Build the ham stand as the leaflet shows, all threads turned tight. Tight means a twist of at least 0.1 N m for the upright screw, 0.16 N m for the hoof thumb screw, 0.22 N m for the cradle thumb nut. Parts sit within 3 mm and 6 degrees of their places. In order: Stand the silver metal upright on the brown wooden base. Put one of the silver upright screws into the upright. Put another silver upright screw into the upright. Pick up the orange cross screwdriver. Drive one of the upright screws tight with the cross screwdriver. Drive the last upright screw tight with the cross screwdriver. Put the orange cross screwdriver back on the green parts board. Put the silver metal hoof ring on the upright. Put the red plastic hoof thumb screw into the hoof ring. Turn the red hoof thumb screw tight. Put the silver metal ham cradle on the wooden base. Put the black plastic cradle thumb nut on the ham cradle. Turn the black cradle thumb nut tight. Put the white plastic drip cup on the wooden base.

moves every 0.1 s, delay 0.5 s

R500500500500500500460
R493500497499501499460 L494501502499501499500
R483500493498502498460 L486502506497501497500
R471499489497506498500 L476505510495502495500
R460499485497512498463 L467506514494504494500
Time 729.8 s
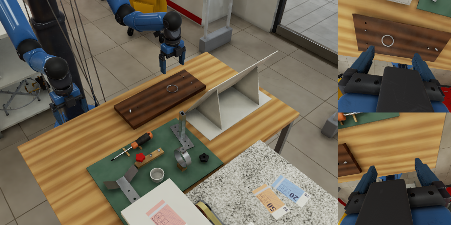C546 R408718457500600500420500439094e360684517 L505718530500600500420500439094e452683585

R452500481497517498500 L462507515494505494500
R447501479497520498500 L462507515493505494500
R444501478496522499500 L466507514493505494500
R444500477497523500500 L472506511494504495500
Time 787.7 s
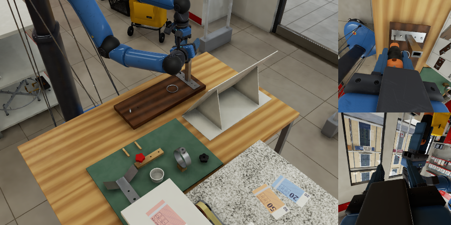C546 R526692542537518591411535529056e438690532 L516721568500600501534501406033e452657615

L500501501500556500500
L500501501500556500500
L500501500500556500500
L500501500500556500500
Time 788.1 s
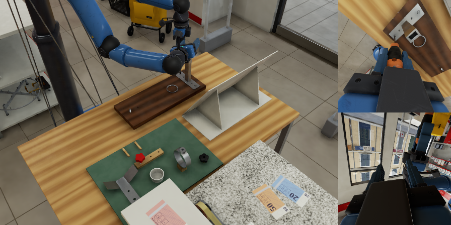C546 R526692542537518591411535529056e438690532 L516721568500600500450500413033e451657616

L500501500500556499500
L500501501500556500500
L500501500500556500500
L500501500500556500500
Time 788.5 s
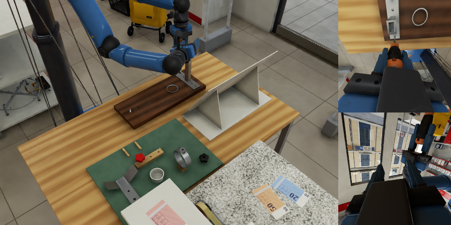C546 R526692542537518591411535529056e438690532 L516721569500600500402500482033e451657616

L500501500500557500500
L501501500499557500500
L501501500499556500500
L500501500500552500500
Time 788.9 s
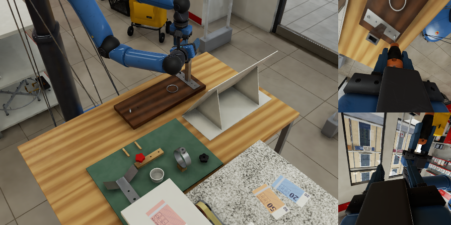C546 R526692542537518591411535530056e438690532 L516721569500600500423500564033e452657616

L500501500500532500500
hold
L500501500500502500500
hold
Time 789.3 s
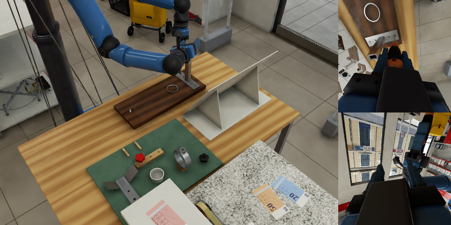C546 R526692542537518591411535529056e438690532 L516721569499600500500500600033e452656616

hold
L500497500
L500494500500497500500
L500494500500486500500
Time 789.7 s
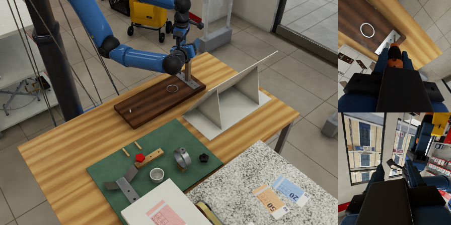C546 R526692542537517591411535530056e438690532 L516721569499600500538500592033e452656616

L499497500500474499500
L499499500500460499500
L499499500500447500500
L499499500500443500500
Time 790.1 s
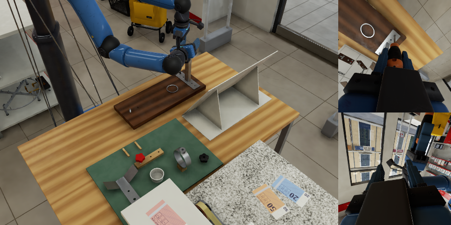C546 R526692542537518591411535530056e438690532 L516721569499600500538500592033e452657616

L499500500500442500500
L499500500500442500500
L500499500500442500500
L499499500500443500500
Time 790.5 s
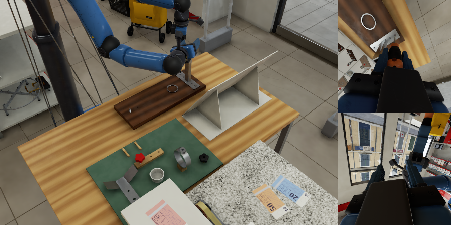C546 R526692542537518591411535529056e438690532 L516720569500600500490500599033e451658616

L499499500500442500500
L500500500500442500500
L500499499500442500500
L500499499500442500500
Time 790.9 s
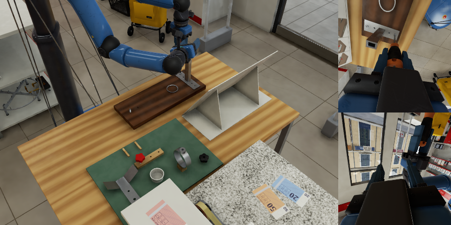C546 R526692542537518591411535529056e438690532 L516720569500600499416501554033e451658616

L500500500500442500500
L500500500500442500500
L500499500500442500500
L500499500500443500500
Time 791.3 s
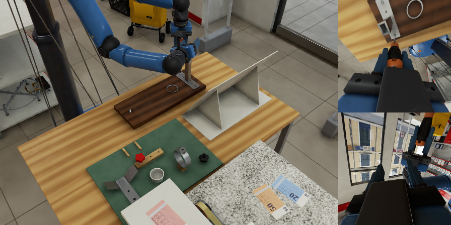C546 R526692542537518591411535529056e438690532 L516720569501600500405501468033e451658616

L500499500500442500500
L500499500500442499500
L500499500500442499500
L500499500500442500500
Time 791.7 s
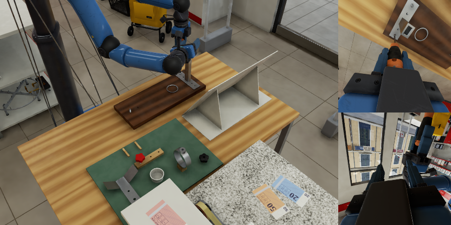C546 R526692542537518591411535530056e438690532 L516720568500600501466501406033e451657616

L501500501500446500500
L500503501500467500500
L499506500500493500500
L500504500499522500500
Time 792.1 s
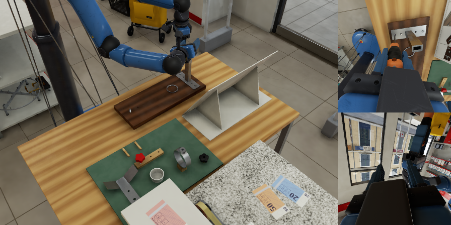C546 R526692542537518591411535530056e438690532 L516720568500600501552501415033e452657615

L499502500500545500500
L499501500500554500500
L499501500500555500500
L499501500500555500500
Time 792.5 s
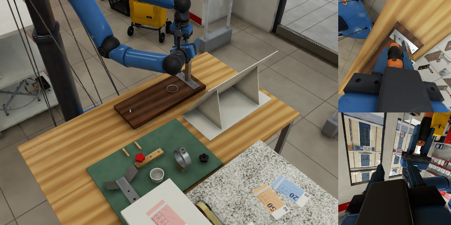C546 R526692542537518591411535530056e438690532 L516721569499600501592501461033e452656615

L500501500500555500500
L500501500500555500500
L500501501500556500500
L500501501500556500500
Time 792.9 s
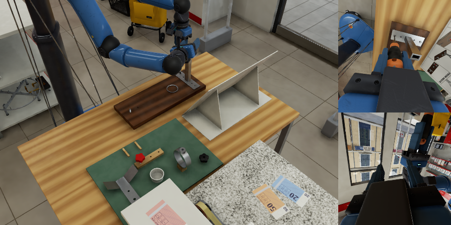C546 R526692542537518591411535529056e438690532 L516721568500600501548501412033e452657615

L500501501500555500500
L500501500500555500500
L500501500500555500500
L500501501500555500500
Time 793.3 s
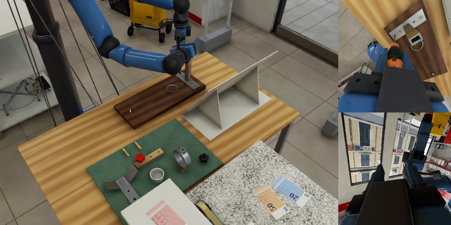C546 R526692542537518591411535529056e438690532 L516721568501600500465501406033e451657616

L500501501500555500500
L500501501500555500500
L500501500500555499500
L500501500500555500500
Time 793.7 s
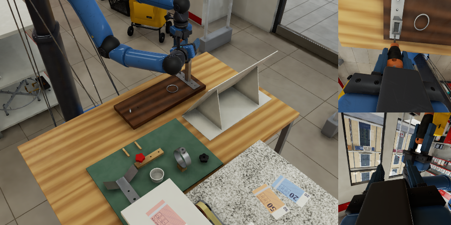C546 R526692542537518591411535529056e438690532 L516721568500600500406500465033e451657616

L500501500500555500500
L500501501499555500500
L500501500499555500500
L500501500500556500500
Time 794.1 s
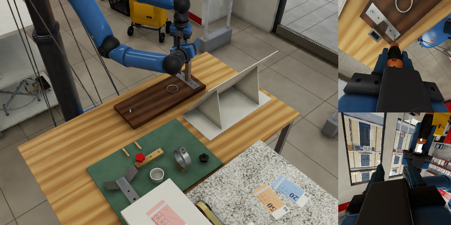C546 R526692542537518591411535530056e438690532 L516721569500600500412500548033e451658616

L500501500500552500500
L500501500500531500500
L500501500500510500500
hold
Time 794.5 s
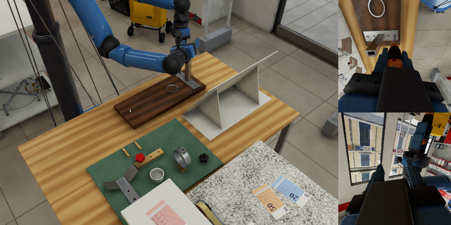C546 R526692542537518591411535529056e438690532 L516721569499600499478500598033e452657616

hold
L500497500
L500494500500498500500
L500494500500487500500
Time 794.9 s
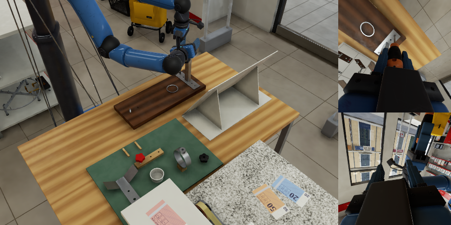C546 R526692542537518591411535530056e438690532 L516721569499600500537500593033e452656616

L500497500500474500500
L499499500500459500500
L499499500500447499500
L499499500500443500500
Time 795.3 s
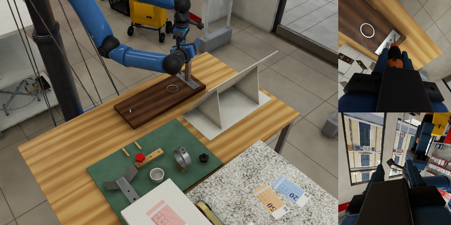C546 R526692542537518591411535530056e438690532 L516721569499600500538500593033e452657616

L499500500500443500500
L500500500500443500500
L499500500500442500500
L499499500500442500500
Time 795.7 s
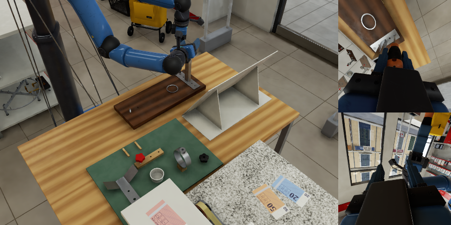C546 R526692542537518591411535529056e438690532 L516720569499600500489500599033e452658616

L499499500500442500500
L500499500500442500500
L500499500500442500500
L500499499500442500500
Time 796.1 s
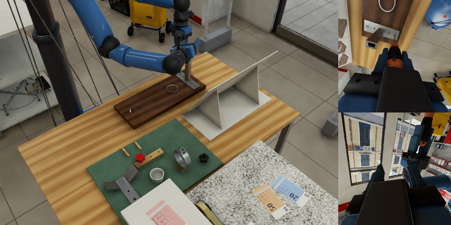C546 R526692542537518591411535529056e438690532 L516720569500600499416501554033e451658616

L500500499500442500500
L500500500500442500500
L500499500500442500500
L500499500499442500500
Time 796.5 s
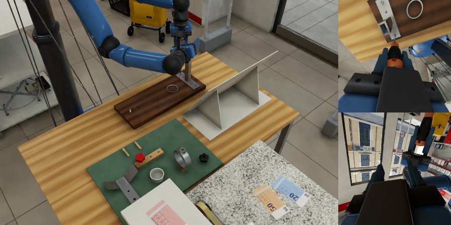C546 R526692542537518591411535529056e438690532 L516720569501600500405501468033e451658616

L500499500499442500500
L500500501500442500500
L500499500500442500500
L500499500500442500500
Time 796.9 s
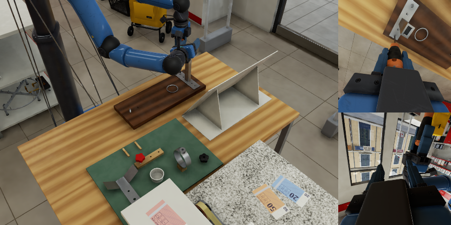C546 R526692542537518591411535530056e438690532 L516720568501600501466501406033e451657616

L500500500500446500500
L500503500500467500500
L500505500500494500500
L500504500500522500500
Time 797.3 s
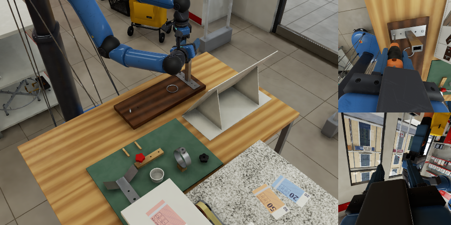C546 R526692542537518591411535529056e438690532 L516720568500600501552501415033e452657616

L499502500500545500500
L499501500500554500500
L499501500500555500500
L500501500500556500500
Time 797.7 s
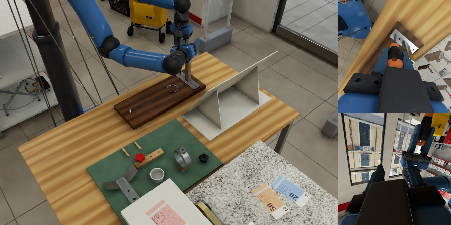C546 R526692542537518591411535530056e438690532 L516721568500600501592501461033e452656615

L500501500500555500500
L500501501499555500500
L500501501499555500500
L500501500500555500500
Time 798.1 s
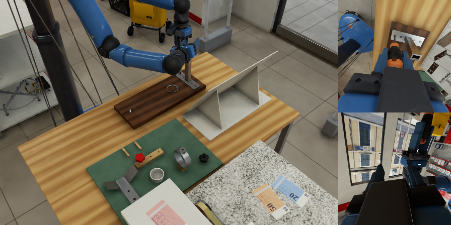C546 R526692542537518591411535529056e438690532 L516721568500600501548501412033e452657615

L499501500500556500500
L499501500500556500500
L500501500500555500500
L500501501500555500500
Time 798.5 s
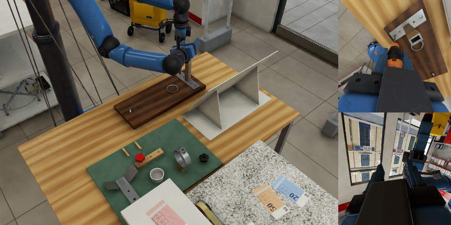C546 R526692542537518591411535529056e438690532 L516721569500600500465500406033e451658616

L500501501499555500500
L500501501500555500500
L500501500500555500500
L500501500500555500500
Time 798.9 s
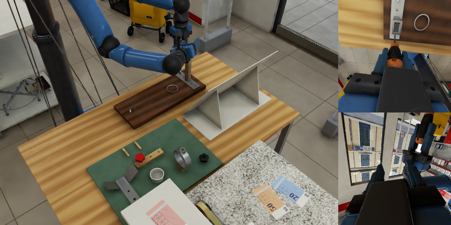C546 R526692542537518591411535529056e438690532 L516721568500600500406500465033e451657616

L500501500500555500500
L500501500500556500500
L500501500499556500500
L500501500499555500500
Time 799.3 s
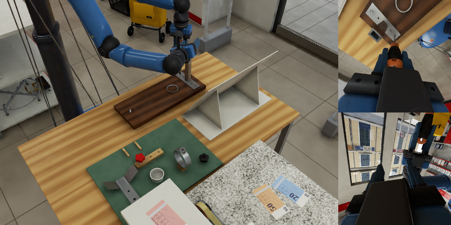C546 R526692542537518591411535529056e438690532 L516721569500600500412500548033e452657616

L500501500500551500500
L500501500500532500500
hold
hold
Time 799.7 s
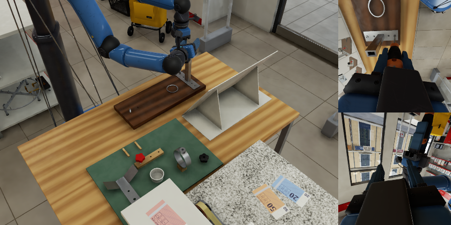C546 R526692542537518591411535530056e438690532 L516721569499600500479500598033e452657616

hold
L500497500
L500494500500498500500
L500494500500487500500
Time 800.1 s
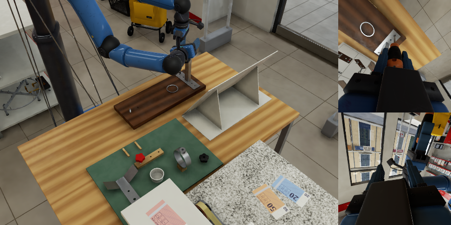C546 R526692542537518591411535529056e438690532 L516722569499600500538500592033e452656616

L500497500500474500500
L499499500500459500500
L499499500500447499500
L500499500500443500500
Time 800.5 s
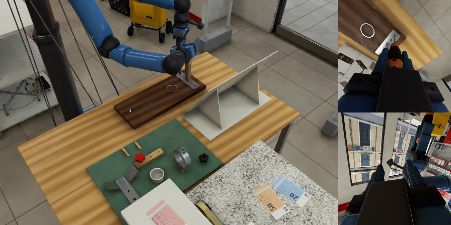C546 R526692542537518591411535530056e438690532 L516720569499600500537500593033e452657616

L499500500500443500500
L499499500500442500500
L499500500500442500500
L500499500500442500500
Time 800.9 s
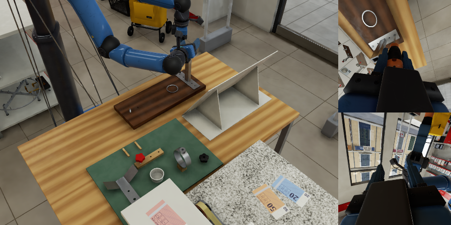C546 R526692542537518591411535529056e438690532 L516720569500600500478500598033e451658616

L499500500500442500500
L499499500500442500500
L500499500500442500500
L500499500500442500500
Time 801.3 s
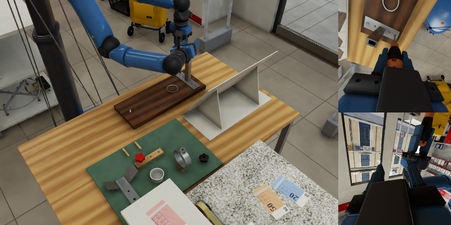C546 R526692542537518591411535529056e438690532 L516720569500600499410501544033e451658616

L500500500500442500500
L500500500500443500500
L500499500500443500500
L500499500500442500500
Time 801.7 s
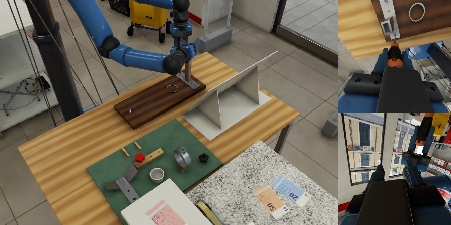C546 R526692542537518591411535529056e438690532 L516720569501600500410501457033e451658616

L500499500500442500500
L500499500500442500500
L500499500500442500500
L501499500500442499500
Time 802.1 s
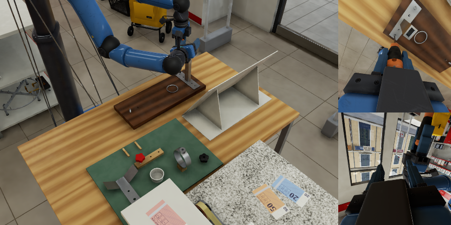C546 R526692542537518591411535530056e438690532 L516720568501600501476501403033e451658616

L501500500500446499500
L500503500500467500500
L499506501500493500500
L499504500500522500500
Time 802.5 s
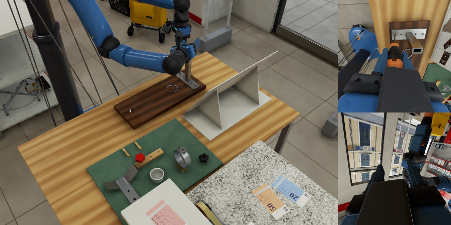C546 R526692542537518591411535530056e438690532 L516720568500600501561501421033e452656615

L499501500500545500500
L499501500499554500500
L500501500499555500500
L500501500500555500500
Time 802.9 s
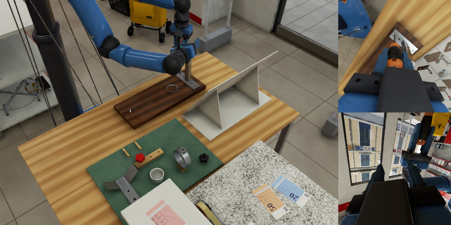C546 R526692542537518591411535530056e438690532 L516721568500600501591501460033e452656615

L499501500500555500500
L499501500500555500500
L500501500500555500500
L500501500500556500500
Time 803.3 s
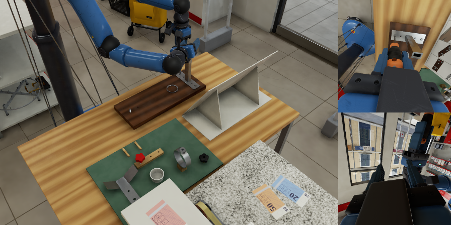C546 R526692542537518591411535529056e438690532 L516722568500600501538500408033e452657616

L500501501500556500500
L500501501500555500500
L500501500500555500500
L500501500500555500500
